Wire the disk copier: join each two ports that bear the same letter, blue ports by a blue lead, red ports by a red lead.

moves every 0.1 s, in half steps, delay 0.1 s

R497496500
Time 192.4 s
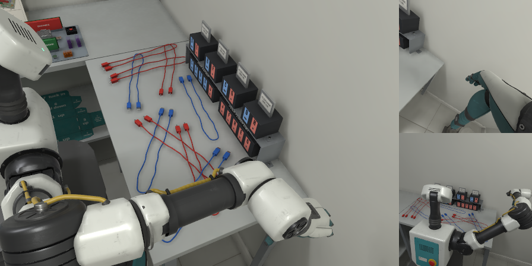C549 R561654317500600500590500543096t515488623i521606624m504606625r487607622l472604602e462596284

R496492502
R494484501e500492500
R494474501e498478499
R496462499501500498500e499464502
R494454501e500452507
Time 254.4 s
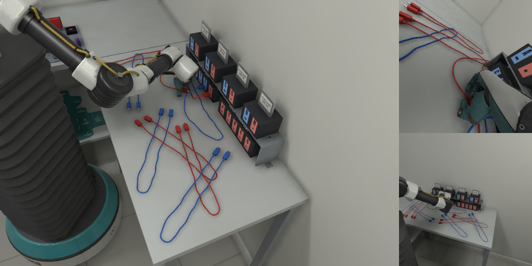C549 R493709489499600503487497599011t517528606i518564607m506544572r490540566l478539559e450635406

R495442509500526503500t500500501i500502501m500500502r500500501l500500501
R491454516500542506500m500500502l500500502
R490472521501554508500
R489484522502562510500m500500501
R489484522503564508500t500499500
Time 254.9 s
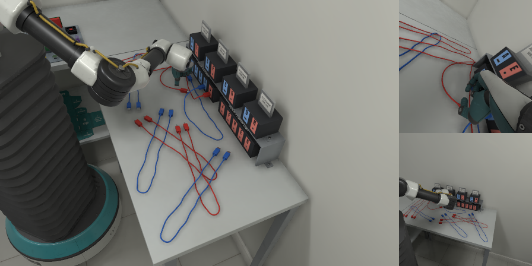C549 R492698492497600504513497599007t518531606i518563608m506544573r490540566l479539559e453628400

R489484522503564508500m500500501
R489484522505562507500
R490484523506564508500
R490484521506562508500
R492484522506562505500
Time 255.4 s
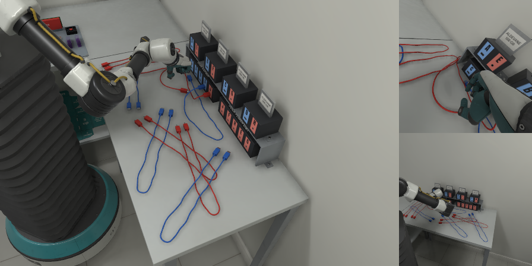C549 R489695497493599510563497578008t517531606i518564608m506544574r490540566l479539559e444639400

R490486521506562505500
R490486521507558504500
R490486518506550502500
R492490512504538501500
R495492509503528500500
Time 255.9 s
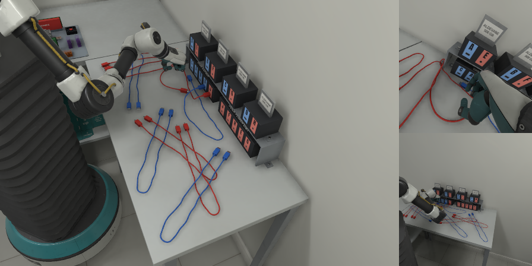C549 R487692502496598519593497537008t517531606i518564608m506544574r490540566l479539559e433652410

hold
R497496503500504500500
hold
hold
hold
hold
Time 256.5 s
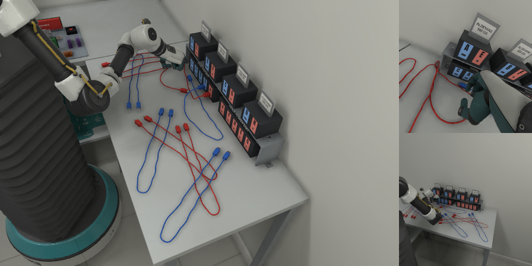C549 R487691504498598521597497525008t517531606i518564608m506544574r490540566l479539559e429656414

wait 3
B496499495
B485497481
B473494463
R495492488 B465493454
B467493457
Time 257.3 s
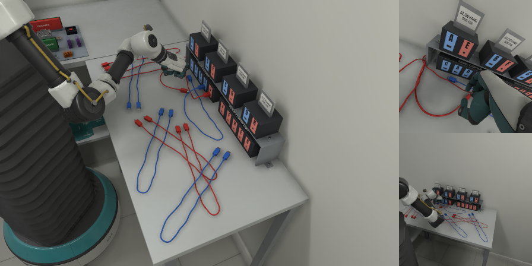C549 R490691487499598520598497519008t517531606i518564608m506544574r490540566l479539559e427655404

B478495472
hold
hold
hold
hold
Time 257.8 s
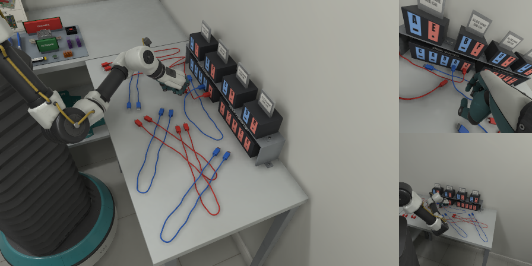C549 R491691469501598521599497512008t517531606i518564608m506544574r490540566l479539559e421656389

hold
hold
hold
hold
hold
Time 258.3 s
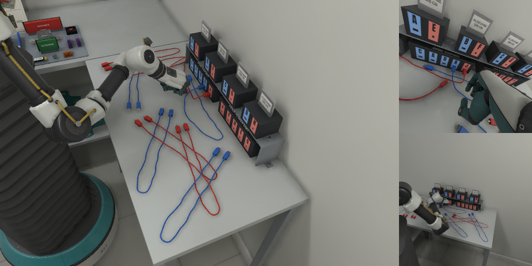C549 R491691468501598521599497512008t517531606i518564608m506544574r490540566l479539559e422655388

hold
R498500506502510501500
R496504509503524499500
R493508514506540499500
R491510521507550500500
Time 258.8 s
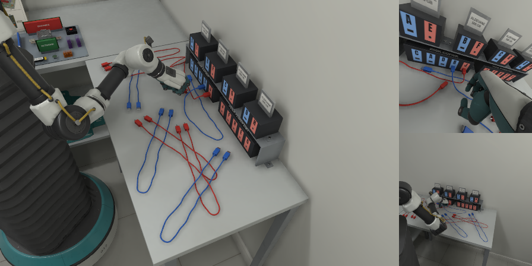C549 R491692470503597522600497502008t517531606i518564608m506544574r490540566l479539559e420657391

R492512523508558498500
R491512525507560497500
R491514525508562496500
R490514527508562496500
R490514527508562496500
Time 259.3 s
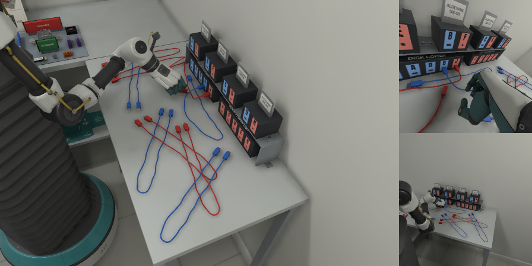C549 R490695476517596524588497453008t517531606i518564608m506544574r490540566l479539559e409664412

R490512527506562494500
R491512525505562492500
R491512525505562492500
R491512525505560492500
R492510523504554493500
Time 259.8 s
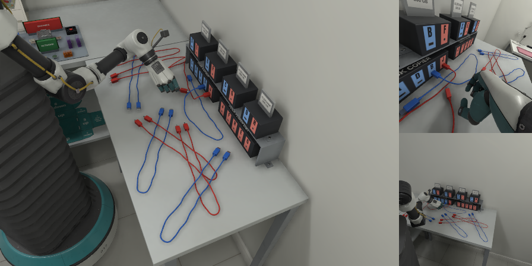C549 R488699482533593516551496414008t517531606i518564608m506544574r490540566l479539559e406661433

R492508519503544495500
R495504511502532497500
R495500504501516498500
hold
R496496499500500500500
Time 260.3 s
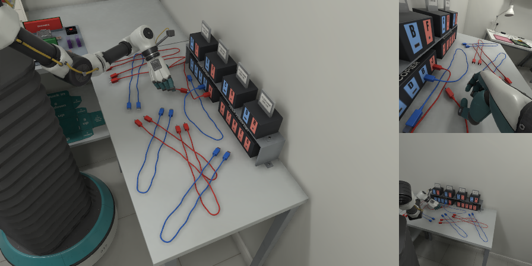C549 R488701485540591507525497403008t517531606i518564608m506544574r490540566l479539559e409654447

hold
hold
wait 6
R498496496
hold
hold
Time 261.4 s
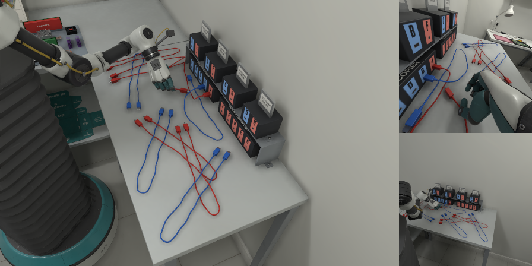C549 R487701485540591507525497403008t517531606i518564608m506544574r490540566l479539559e409654447

R498496499
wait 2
R506508509
R515518517
R519526522
R516528520
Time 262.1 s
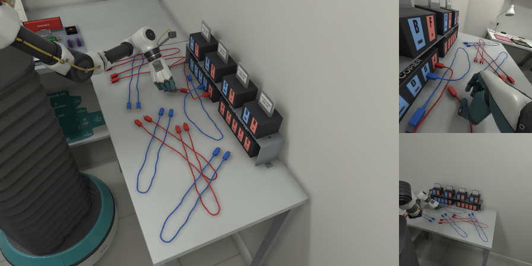C549 R490704487540591507525497403008t517531606i518564608m506544574r490540566l479539559e410652449

R511528512501498498500
R505522503t500505500i500495500
R503512499
R503504502i500495500
R506502502i501495500
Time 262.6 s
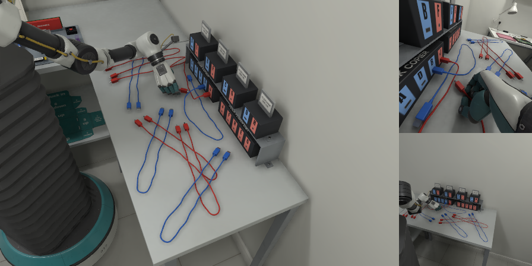C549 R492710489541591508526497403002t518534606i518560608m506544574r490540566l479539559e413648454

R507502500i501495500
Rt500501501i501495500
R503502499t500501501i499500500
Rt500502501i499501500
hold
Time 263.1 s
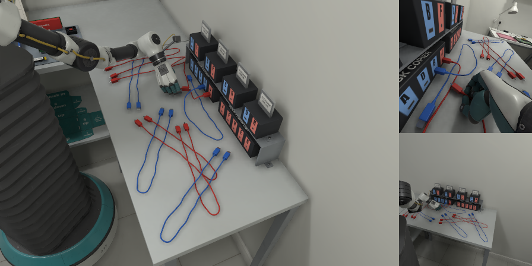C549 R494710490541591508526497403000t517537605i519556608m506544574r490540566l479539559e415646455

Rt501502501i500501500
Rt501503501
hold
Rt500503501
Rt500503501
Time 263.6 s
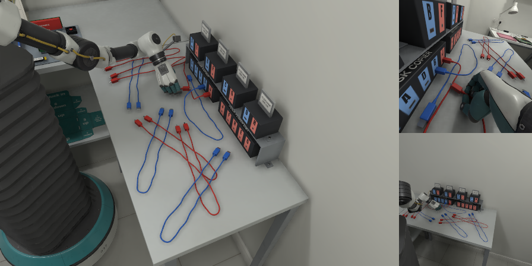C549 R494710490541591508526497403000t518540606i519557608m506544574r490540566l479539559e415645456

hold
Rt500503501
hold
Rt500503500
R497502493t500503500
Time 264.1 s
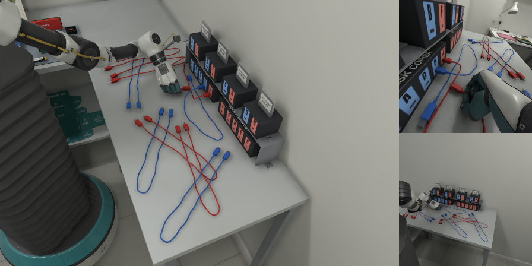C549 R494710490541591508526497403000t517542606i518558608m506544574r490540566l479539559e415645456

Rt500503500
hold
Rt500503500
Rt500495500i500500499
Rt500486500i499505499
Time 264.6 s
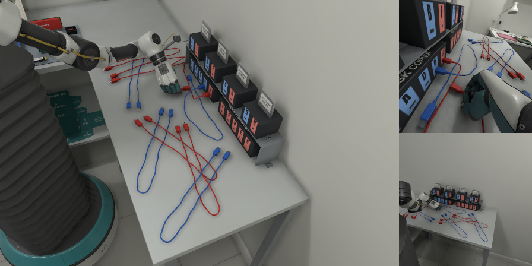C549 R494710490541591508526497403000t518543606i518558609m506544574r490540566l479539559e415645455

Rt500484500i499506499
Rt500485501i499506500
Rt499489501
R497500501t499497501i500499500
R502500501t499506500i501494498m500500498r500500498l500500498
